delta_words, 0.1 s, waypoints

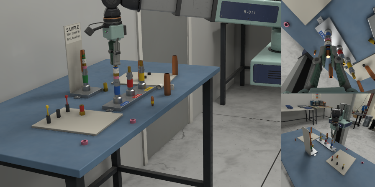R -111 370 1629, 0 100 0, -50 0 86, 11. Camera 1388, -1 29 96, 100 5 0

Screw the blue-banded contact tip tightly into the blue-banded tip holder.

R right 0 cw 8 close 11
